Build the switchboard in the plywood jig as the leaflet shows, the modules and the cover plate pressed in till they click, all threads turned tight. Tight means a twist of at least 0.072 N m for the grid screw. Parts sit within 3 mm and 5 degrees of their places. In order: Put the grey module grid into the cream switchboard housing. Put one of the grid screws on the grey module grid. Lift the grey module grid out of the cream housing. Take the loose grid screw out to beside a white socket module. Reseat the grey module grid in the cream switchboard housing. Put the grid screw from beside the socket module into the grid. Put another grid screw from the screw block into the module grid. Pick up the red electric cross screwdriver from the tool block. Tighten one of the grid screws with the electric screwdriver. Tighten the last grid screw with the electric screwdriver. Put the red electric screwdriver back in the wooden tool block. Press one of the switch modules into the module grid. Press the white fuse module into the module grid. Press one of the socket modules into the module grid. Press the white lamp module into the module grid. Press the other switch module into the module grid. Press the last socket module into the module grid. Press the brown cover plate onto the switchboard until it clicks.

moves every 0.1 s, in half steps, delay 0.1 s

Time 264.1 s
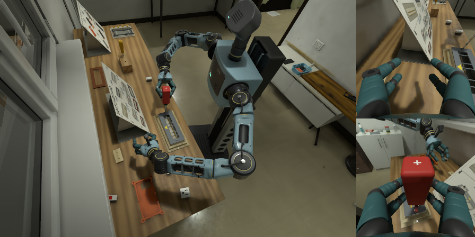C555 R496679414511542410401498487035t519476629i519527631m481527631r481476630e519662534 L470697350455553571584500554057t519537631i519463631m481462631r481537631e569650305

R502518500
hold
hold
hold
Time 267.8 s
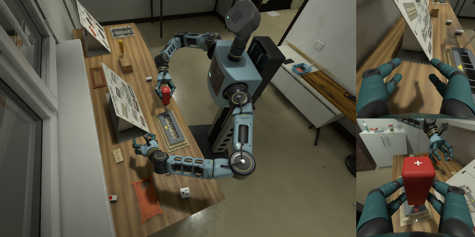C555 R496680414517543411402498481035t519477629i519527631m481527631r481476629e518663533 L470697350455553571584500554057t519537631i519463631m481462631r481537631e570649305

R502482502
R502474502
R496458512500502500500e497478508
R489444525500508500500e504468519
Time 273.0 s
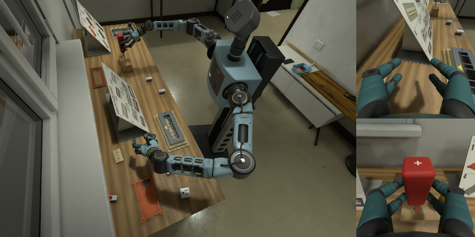C555 R414678532416543465461498592035t519477629i519527631m481527631r481476630e537649551 L470697351455553571584500554057t519537631i519463631m481462631r481537631e569648304

R502518500
R504540501502498500500
R504560501
R504566503
R504558503
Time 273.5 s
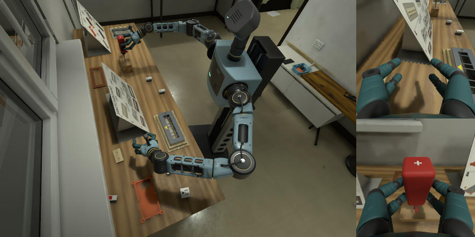C555 R414683532417543465460498592035t519477629i519527631m481527631r481476630e537651551 L470697350455553571584500554057t519537631i519463631m481462631r481537631e569649304

R504544503
R504526501
R502512500
hold
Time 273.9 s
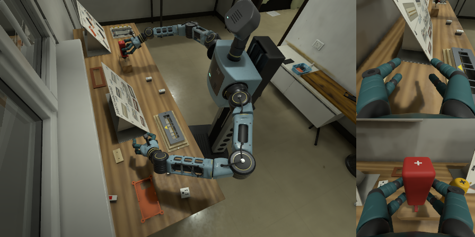C555 R415691532417543465460498592035t519477629i519527631m481527631r481476630e536654550 L470697350455553571584500554057t519537631i519463631m481462631r481537631e569649304

hold
hold
Rt500516495i500471489m500471489r500526491
Rt500499500i500499500m500501500r500501500
Rt500498500i500502500m500502500r500498500
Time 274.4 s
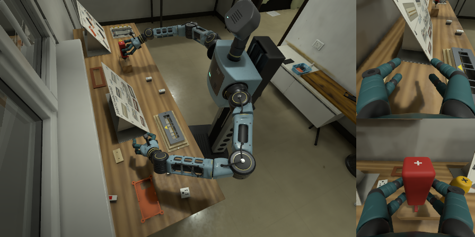C555 R414692532417543465460498592036t519476629i519528631m481527631r481475630e536654549 L470697350455553571584500554057t519537631i519463631m481462631r481537631e569649304

Rt500497500i500504500m500504500r500497500
R502498500500500500500t500490501i500510500m500510500r500490500
Rt500485501i500513499m500513499r500486500
Rt500488502i500509500m500509500
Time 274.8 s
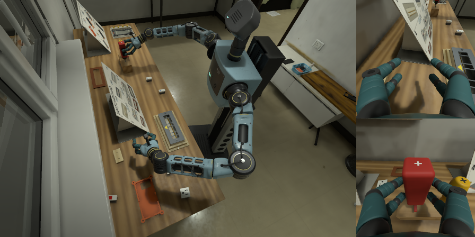C555 R414692532417543465460497592049t519469630i519534631m481533631r481469630e536654549 L470697351455553571584500554057t519537631i519463631m481462631r481537631e569649304

Rt500494501i500504500r500493501
hold
hold
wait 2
R525486509t500504500i500494500m500494500r500506500
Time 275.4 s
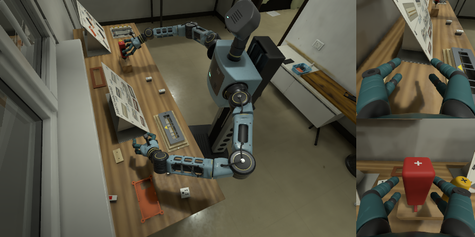C555 R414692532417543465460498592064t519460631i519540631m481540631r481459631e536654549 L470697351455553571584500554057t519537631i519463631m481462631r481537631e569649304

R552474519t500516498i500476496m500476496r500524496
R582458531t500506499i500491499m500491499r500509499
R602450534500496500500t500498500i500503500m500503500r500498500
R604464510502482498500
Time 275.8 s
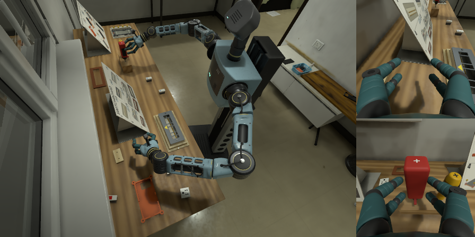C555 R421689535417543465461498592041t519470630i519527630m481526630r481473630e542650553 L470697351455553571584500554057t519537631i519463631m481462631r481537631e569649304

R594484477505468497500
R580506446506456497500
R572518433506452497500r500498500
R567524426506450497500
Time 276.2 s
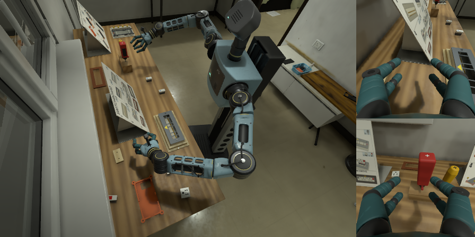C555 R436685533422545456449496586058t519463631i519537631m481537631r481464631e552638556 L470697350455553571584500554057t519537631i519463631m481462631r481537631e569649304

R565526422506448497500
R565526422507448495500
R565526422507448495500
R563526424507448495500
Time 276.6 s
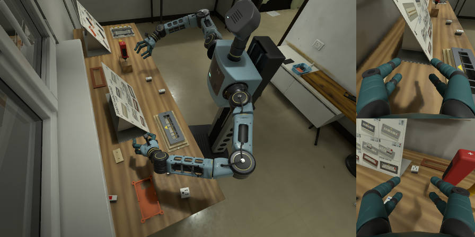C555 R447690520438549438427494568058t519463631i519537631m481537631r481463631e553637556 L470697351455553571584500554057t519537631i519463631m481462631r481537631e569649304

R563526422507448495500
R563528422507448495500
R563528422507450495500
R563528422507450495500
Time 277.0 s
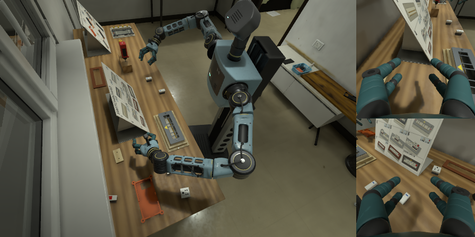C555 R457694507459553426411494545058t519463631i519537631m481537631r481463631e552639556 L470697351455553571584500554057t519537631i519463631m481462631r481537631e569649304

R563526422506450497500
R563526422506448497500
R561526422507448495500
R561526422507450495500
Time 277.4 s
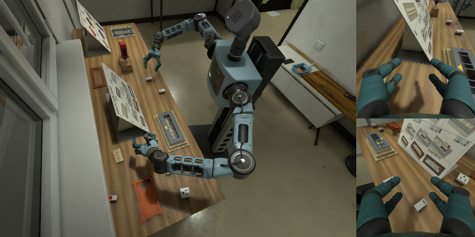C555 R468699494482556419402494518058t519463631i519537631m481537631r481463631e549643555 L470697350455553571584500554057t519537631i519463631m481462631r481537631e569649304

R561526422507450495500
R561526422506450497500e460540480
R561528422508450497500
R561530422508452497500
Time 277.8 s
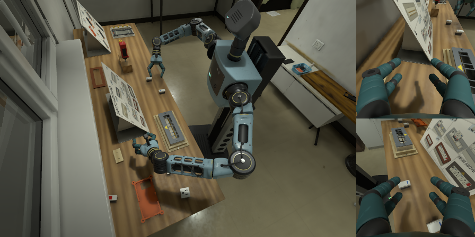C555 R478704481506560420401497490058t519463631i519537631m481537631r481463631e543651553 L470697350455553571584500554057t519537631i519463631m481462631r481537631e569649304

R556532427507454495500
R542542447505466497500
R526550469
R514542488502492500500
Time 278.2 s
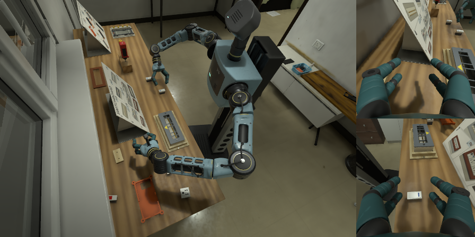C555 R487709469527562427406500465058t519463631i519537631m481537631r481463631e536658549 L470697350455553571584500554057t519537631i519463631m481462631r481537631e569648304

R506524497
hold
hold
hold
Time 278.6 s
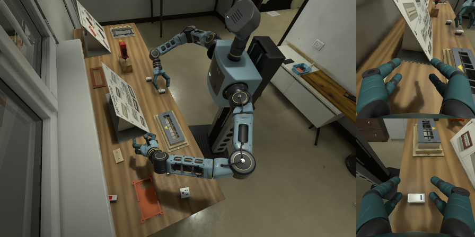C555 R489715468530563428408500461058t519463631i519537631m481537631r481463631e535660547 L470697350455553571584500554057t519537631i519463631m481462631r481537631e569648304

hold
hold
hold
R500500502
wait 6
R502516500
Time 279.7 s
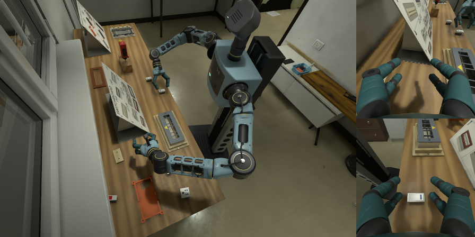C555 R489715468530563428408500462058t519463631i519537631m481537631r481463631e535660547 L470697350455553571584500554057t519537631i519463631m481462631r481537631e569648304

R502532498498500500500
R502542498
R502540498
R502526500
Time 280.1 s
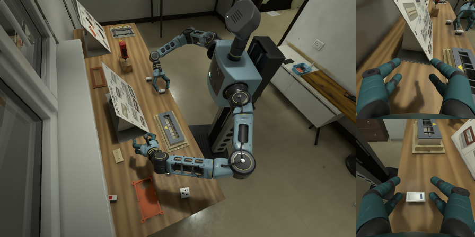C555 R489720468530562428408500461058t519463631i519537631m481537631r481463631e534662546 L470697350455553571584500554057t519537631i519463631m481462631r481537631e569648304

hold
R502504500
hold
hold
hold
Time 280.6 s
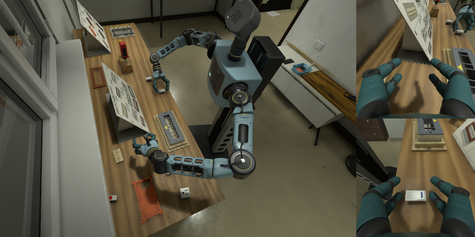C555 R489722468530562428408500462058t519463631i519537631m481537631r481463631e534664545 L470697350455553571584500554057t519537631i519463631m481462631r481537631e569648304

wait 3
Rt499511500i500489500m500489500r500511500
Rt500509499i500486498m500486498r500513498
Rt500504500i500496500m500496500r500504500
Rt500504500i500496500m500496500r500504500
Rt500513497i500482495m500480495r500520495
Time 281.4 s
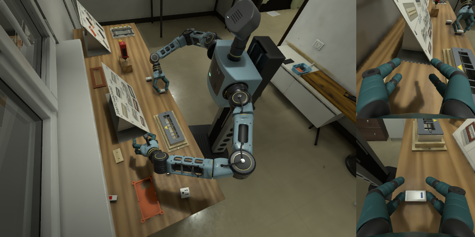C555 R489722468530562428408500462042t519470631i519528630m481530631r481470631e534664545 L470697350455553571584500554057t519537631i519463631m481462631r481537631e569648304

Rt500527490i500462483m500461483r500540483
Rt500531485i500455472m500451471r500549471
Rt500491503i500512504m500498500r500502500
R502492500
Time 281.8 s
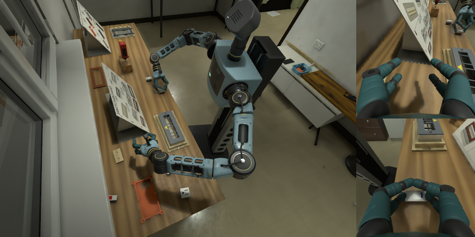C555 R489722468530562428408500462000t519491624i519501621m481527631r481473631e534664545 L470697350455553571584500554057t519537631i519463631m481462631r481537631e569648304

R502480500i500525510m500498501
R501458496500502500500m500496500
R499438490500504500500i500506501m500495500r500504500
R498426471500512500500r500505500
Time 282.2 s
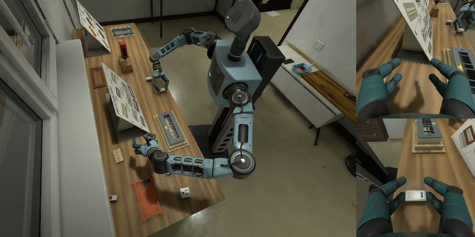C555 R489718467530562428407500462035t519474631i519525631m481529632r481471631e534663546 L470697350455553571584500554057t519537631i519463631m481462631r481537631e569648304

R494430443500524500500m500494499
R491436420500534500500m500494499r500506499
R488440408498542500500m500493499r500507499e488486498
R489442404498542500500e483492494
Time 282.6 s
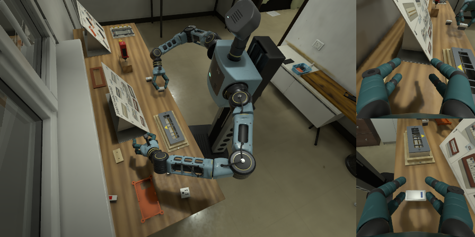C555 R487707458520563425403500475036t519474631i519526631m481529632r481471632e535660547 L470697350455553571584500554057t519537631i519463631m481462631r481537631e569648304

R490446408498542500500m500492498r500508498
R491452418498536502500
R493460434498530502500r500509498
R496472455498520502500m500491498
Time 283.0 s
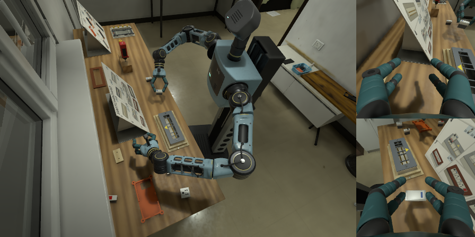C555 R484699443503563422400500497036t519474631i519526631m481528632r481471632e531659546 L470697350455553571584500554057t519537631i519463631m481462631r481537631e569648304

R500484474r500510498
R502492488498506500500m500490498
hold
Rr500511497
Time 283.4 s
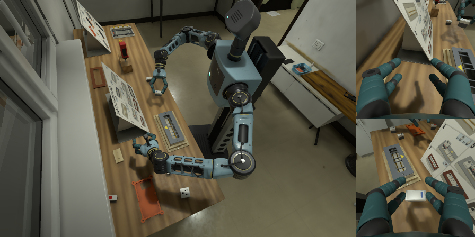C555 R484696438497563422400500504036t519474631i519526631m481528631r481472632e529659544 L470697350455553571584500554057t519537631i519463631m481462631r481537631e569648304

Rm500489497
Rr500512497 B500501501
Rm500488497 B498507505
B493519514
Rm500487497r500513497 B489532524
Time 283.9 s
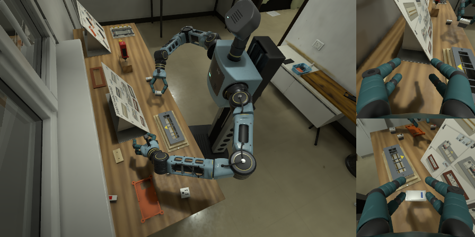C555 R484697437498562422400501504036t519474631i519526631m481528631r481472631e529659543 L471697349454554571584500554057t519537631i519463631m481462631r481537631e571648303

B485543532
Rm500486497 B482550538
Rr500514497 B480555542
B479556543
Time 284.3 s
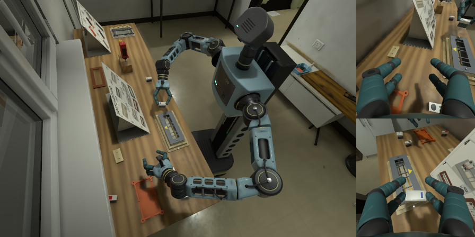C555 R493696410505562422400500494036t519474631i519526631m481528631r481472631e528659520 L488697321448553566579500562057t519537631i519463631m481462631r481537631e592648286

Rm500485497 B480553540
Rr500515497 B483546535
Rm500484497 B487537529
Rm500484496 B491526520
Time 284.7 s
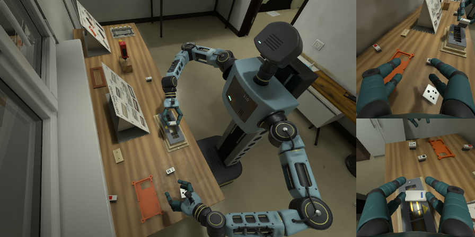C555 R509696377514563423402500482036t519474631i519526631m481528631r481472631e530659491 L515697288440553560571500571057t519537631i519463631m481462631r481537631e621648265

Rr500516496 B496513510
R497500507m500484496
Rr500517496
Rm500483496
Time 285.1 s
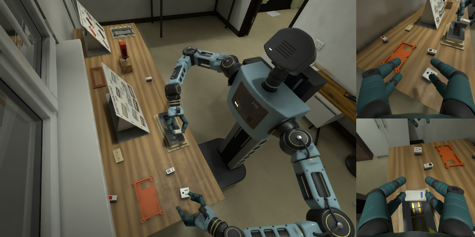C555 R514696367517562424402500478036t519474631i519526631m481528632r481472631e531659481 L524697279438553557568500574057t519537631i519463631m481462631r481537631e631648260

Rr500518495
Rm500483495
Rm500482495
Rr500519495
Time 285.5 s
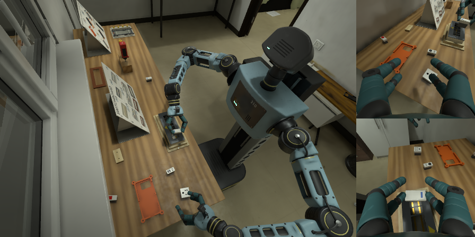C555 R514696367517562424402500478036t519474631i519526631m481528632r481472631e531659482 L523697279438553557568500574057t519537631i519463631m481462631r481537631e631648260

hold
Rm500481495
Rr500520494
Rm500481494
hold
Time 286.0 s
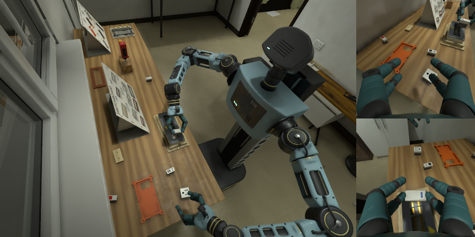C555 R514696368517562424402500478036t519474631i519526631m481528631r481472631e531659482 L523697279438553557568500574057t519537631i519463631m481462631r481537631e631648260

Rm500480494r500521494
R500502504500498500500
R499512513500492500500
R495522522500486500500m500479494r500522494
R491534531500480500500
R491538533498478499500m500479493
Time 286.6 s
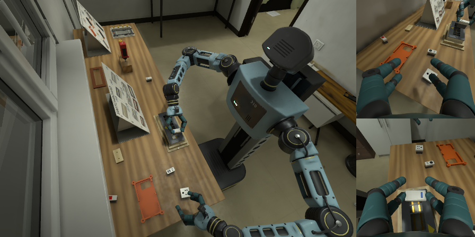C555 R513699370521562425404500474036t519474631i519526631m481528631r481472631e531660482 L523697279438553557568500574057t519537631i519463631m481462631r481537631e631648260

R491536531499478502500
R494526524499484502500m500478493r500523493
R498516516500490500500
hold
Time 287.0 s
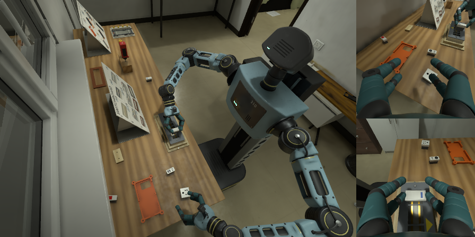C555 R512704374529562427407500463036t519474631i519526631m481527631r481472631e532661482 L523697279438553557568500574057t519537631i519463631m481462631r481537631e631648260

Rm500478493r500524493
hold
Rm500477492r500524492
Rr500525492
hold
hold
Rm500476492
Rr500526491
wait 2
R502512501m500475492r500527491
R502526501499500502500
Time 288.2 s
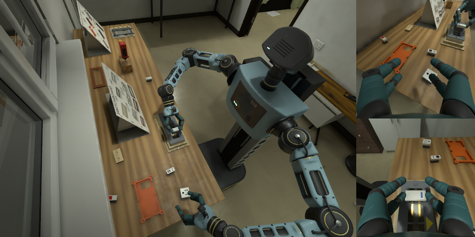C555 R512705375530562427407500462036t519474631i519526631m481527631r481472631e532662482 L523697279438553557568500574057t519537631i519463631m481462631r481537631e631648260

R502534501
R502534501
R502532501m500474491r500528490
R501530503502500501500
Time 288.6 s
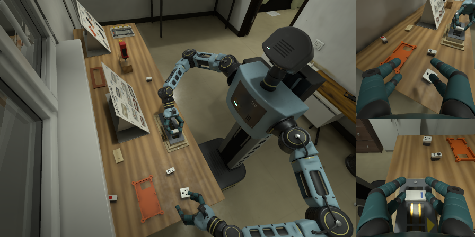C555 R512710375530562427408500462036t519474631i519526631m481527631r481472631e532663481 L523697279438553557568500574057t519537631i519463631m481462631r481537631e631648260

R501522503
hold
Rm500473491r500529490
hold
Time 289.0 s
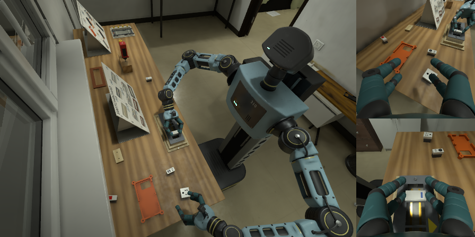C555 R512714375530562428408500462036t519474631i519526631m481527631r481472631e532665480 L523697279438553557568500574057t519537631i519463631m481462631r481537631e631648260

Rr500529489
hold
Rt500487500i500512500m500485495r500517494
Rt500486500i500514500m500489496r500513495
Rm500491497r500511496
Rm500493497r500509497
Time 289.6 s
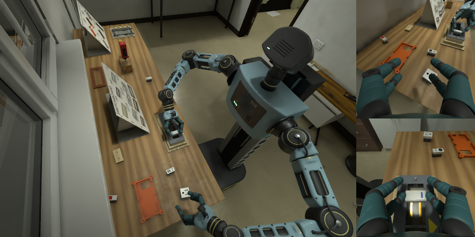C555 R512714375530563428408500462052t519465631i519533631m481528631r481472631e532665480 L523697279438553557568500574057t519537631i519463631m481462631r481537631e631648260

Rt500498500m500495498r500506498
Rm500497498r500504498
Rm500499499r500501499
Rm500501500r500499500
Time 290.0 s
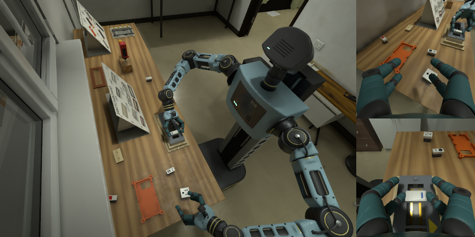C555 R512714375530563428408500462064t519460631i519540631m481529630r481472630e532665480 L523697279438553557568500574057t519537631i519463631m481462631r481537631e631648260

Rm500503500r500497500
Rm500505501r500496501
Rm500507501r500494501
Rm500508501r500491501
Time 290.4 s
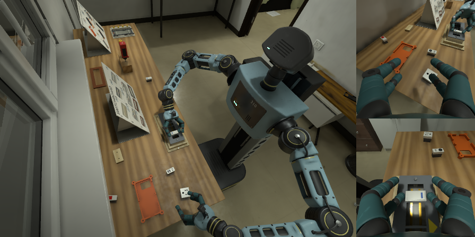C555 R512714375530563428408500462064t519460631i519540631m481533630r481469630e532665480 L523697279438553557568500574057t519537631i519463631m481462631r481537631e631648260

Rm500507501r500492501
hold
hold
hold
hold
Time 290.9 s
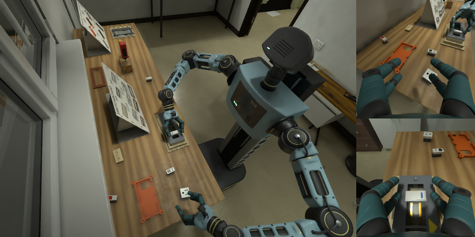C555 R512714375530563428408500462064t519460631i519540631m481540631r481460631e532665480 L523697279438553557568500574057t519537631i519463631m481462631r481537631e631648260

hold
R502490501t500512500i500488500m500488500r500512500
R502480501
R502474501t500512500i500488500m500488500r500512500
R502474501t500512500i500488500m500488500r500512500
Rt500503499i500495499m500495499r500506499
